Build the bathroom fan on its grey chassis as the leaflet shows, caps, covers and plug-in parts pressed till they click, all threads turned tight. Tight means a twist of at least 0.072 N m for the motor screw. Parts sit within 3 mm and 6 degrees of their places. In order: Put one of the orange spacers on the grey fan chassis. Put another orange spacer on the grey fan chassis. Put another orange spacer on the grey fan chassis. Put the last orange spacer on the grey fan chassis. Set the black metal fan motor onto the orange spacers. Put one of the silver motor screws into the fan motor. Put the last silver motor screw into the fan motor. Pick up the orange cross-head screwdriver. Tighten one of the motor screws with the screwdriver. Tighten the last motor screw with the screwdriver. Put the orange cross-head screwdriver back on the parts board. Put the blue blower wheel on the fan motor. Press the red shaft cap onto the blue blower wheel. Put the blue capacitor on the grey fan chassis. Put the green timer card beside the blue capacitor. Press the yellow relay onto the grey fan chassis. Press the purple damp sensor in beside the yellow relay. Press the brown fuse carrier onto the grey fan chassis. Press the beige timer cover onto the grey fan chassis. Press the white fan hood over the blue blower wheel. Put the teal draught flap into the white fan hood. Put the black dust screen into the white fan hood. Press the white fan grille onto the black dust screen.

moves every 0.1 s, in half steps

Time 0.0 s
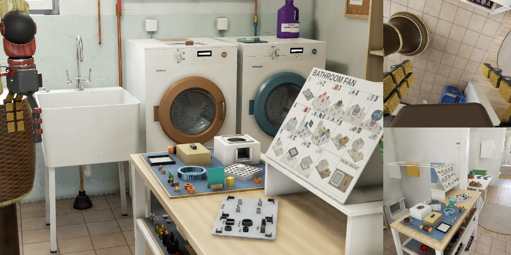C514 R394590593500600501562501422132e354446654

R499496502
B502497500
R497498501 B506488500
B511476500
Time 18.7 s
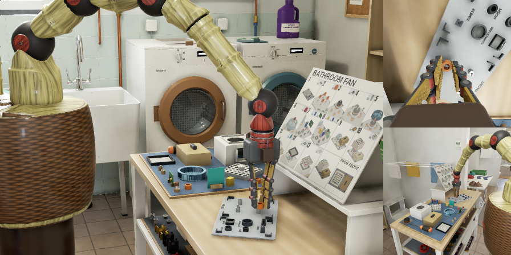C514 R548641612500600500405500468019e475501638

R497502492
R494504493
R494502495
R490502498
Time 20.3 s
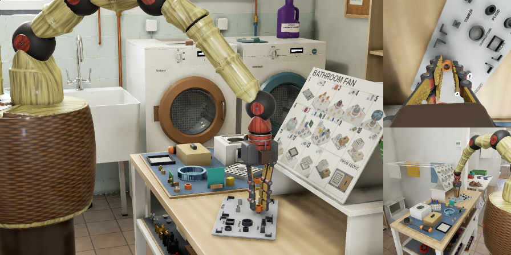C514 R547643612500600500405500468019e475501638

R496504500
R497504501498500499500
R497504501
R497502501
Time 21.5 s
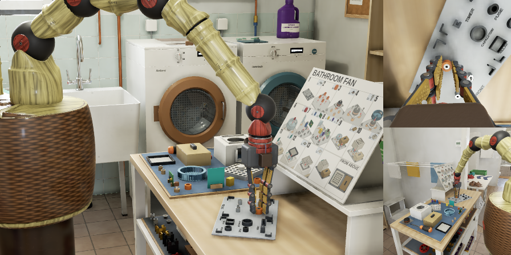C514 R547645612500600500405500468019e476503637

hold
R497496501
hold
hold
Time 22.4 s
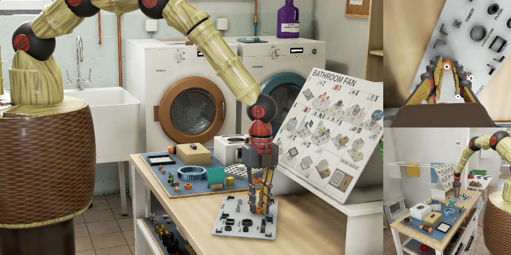C514 R547645612499600500405500468019e476503637

hold
hold
hold
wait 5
R496494500
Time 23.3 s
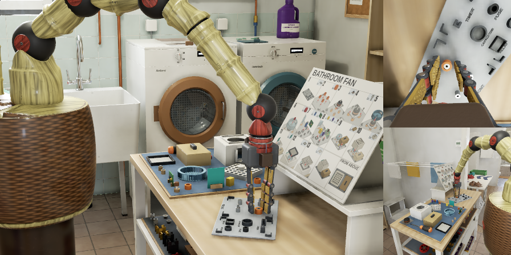C514 R547645612499600500405500468030e475503638

hold
hold
hold
R496480503
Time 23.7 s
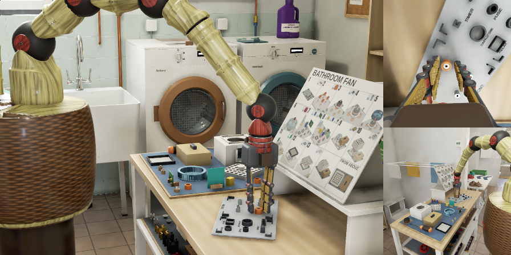C514 R547644612499600500405500468030e475502637

R493460506
R483446516501494498500
R469446532500486500500
R457454553500476500500
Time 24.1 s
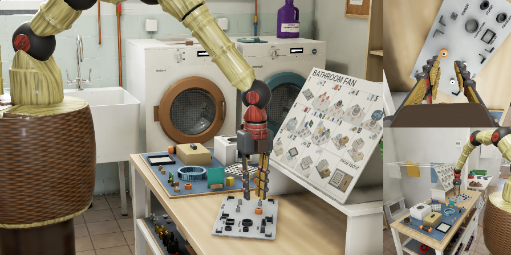C514 R543635616500600500408500462030e472493640

R450464567500466500500
R450476578500462500500
R459484582499462502500
R469490585501462503500
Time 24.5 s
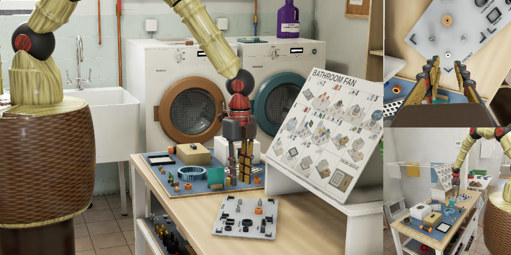C514 R534630633500600499421500438030e467483649

R480492588502460501500
R493492590500460500500
R506490589500462500500
R522490588502462501500
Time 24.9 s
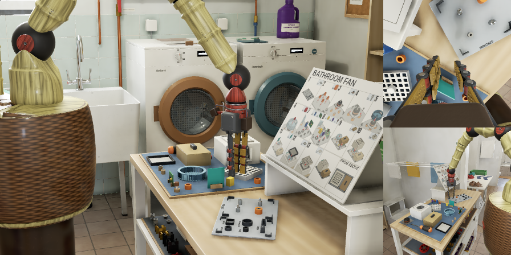C514 R534629651500600499442500419030e467480659

R534492582502462501500
R545494577500462500500
R553496571501462498500
R557504567501462498500
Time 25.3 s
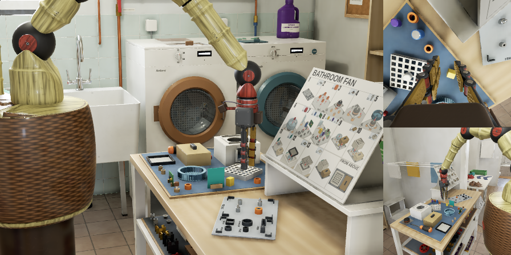C514 R545629667500600500466500406030e471483668

R557510558501466498500
R541520539500476500500
R525522523
R507516508503498499500
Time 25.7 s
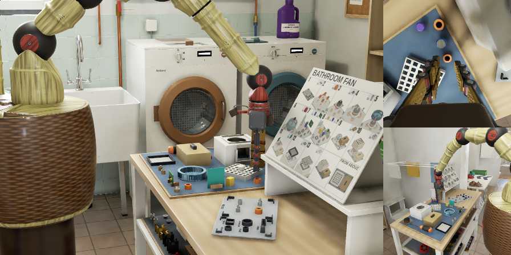C514 R553634675499600499480499402030e476492673

hold
R496494498501500498500
hold
hold
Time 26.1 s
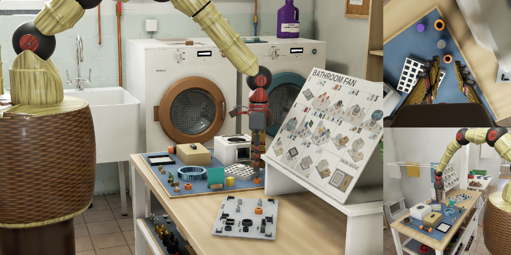C514 R553634675500600500480500402030e476492673

hold
hold
R499510497
R500524496
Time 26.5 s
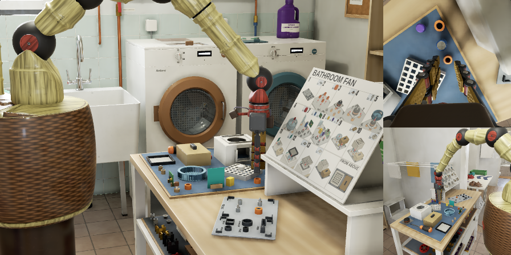C514 R554636674500600500480500402030e477493673

R499534497
R500532500499500497480
R497530501
R497522501
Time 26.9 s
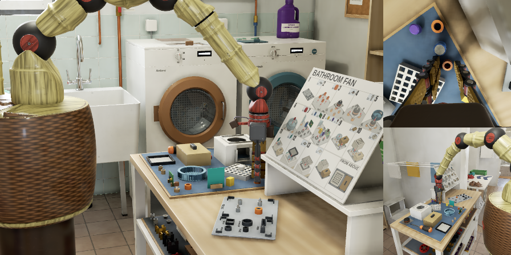C514 R554643674501600500480500402029e479499673

R496510500500500500500
hold
hold
hold
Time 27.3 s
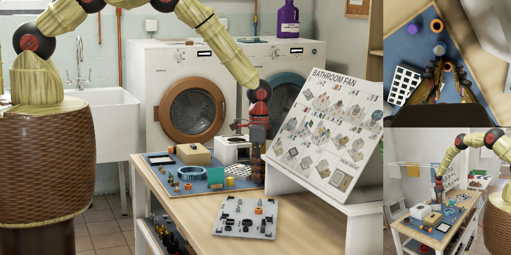C514 R554644674500600500480500402020e479500673

hold
hold
R498480499
R496460498
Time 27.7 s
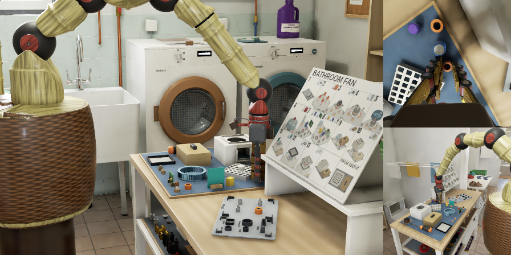C514 R554643674501600500480500402019e479499673

R492434494
R483422490
R476420480
R467430471
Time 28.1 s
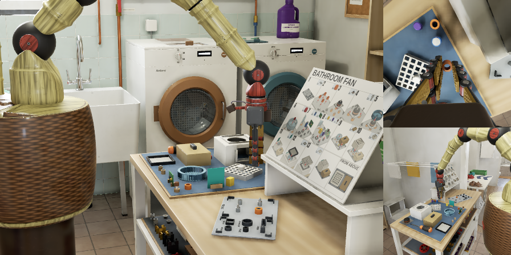C514 R551628671501600500480500402019e474487672

R459450461
R455466450
R451484435
R451496426
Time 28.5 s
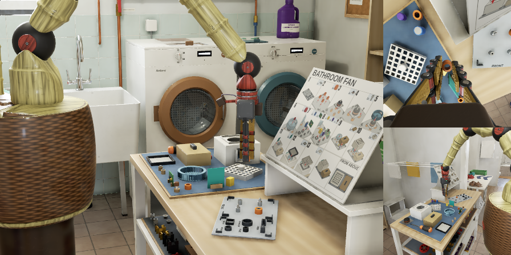C514 R542622659501600500480500402019e468478666

R450512414
R455520408
R464524403
R474526401
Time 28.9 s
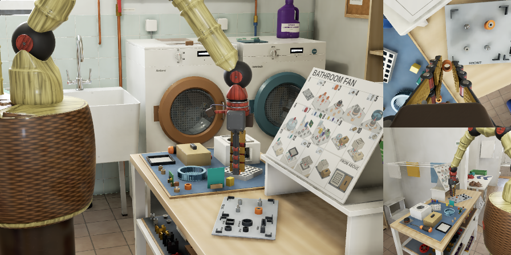C514 R533627640500600501480501402019e465478655

R484526399
R492526401
R497526408
R503526419
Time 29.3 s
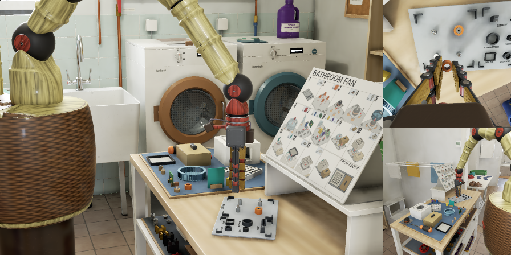C514 R532633620500600501480501402019e466484643

R502524444
R501518470
R501508489
hold
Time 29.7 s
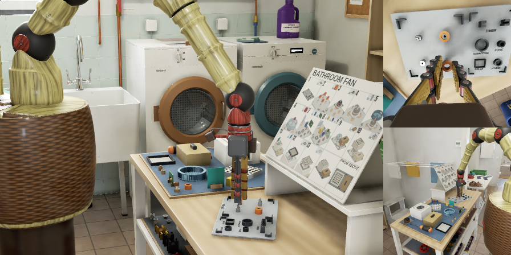C514 R533637614500600500480500402019e468489639

hold
hold
R496498500
R497500501
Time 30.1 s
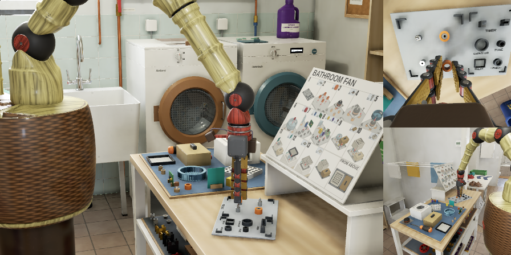C514 R533637614500600500480500402019e468489639

R496502503
hold
R496500503
R497502501
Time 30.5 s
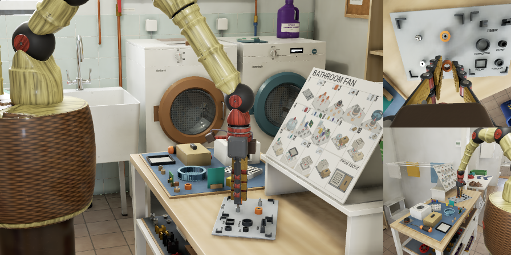C514 R533638614500600500480500402019e468490639

R497504501
R497504501
R497504501
R496506500
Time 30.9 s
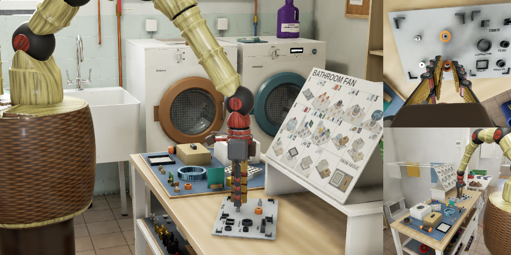C514 R533640614500600500480500402019e469491639

R496506500
R497506501
R498506499
R498508499
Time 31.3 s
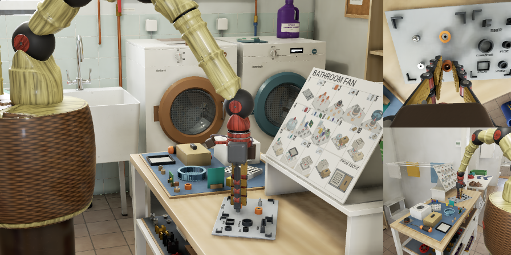C514 R533642614500600500480500402019e469492638

R497510501
R497508501
R497508501
R497506501
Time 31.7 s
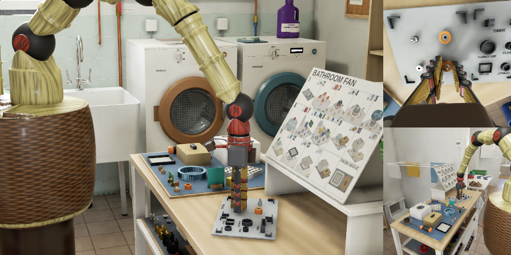C514 R533645614500600500480500402019e470494638

R496502500
R497496501
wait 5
R496496500500500500511
R496494500
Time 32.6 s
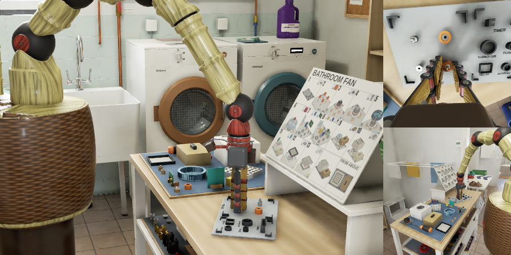C514 R533645614500600500480500402019e470495638

hold
hold
hold
hold
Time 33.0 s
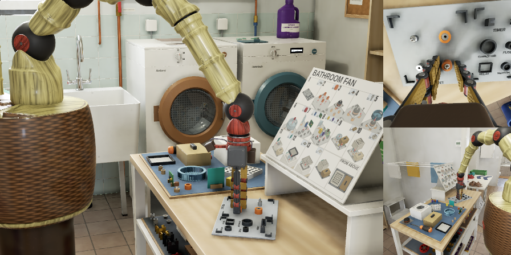C514 R533645614500600500480500402030e470494638

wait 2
R497480501
R495466502
R479456508
R457460517
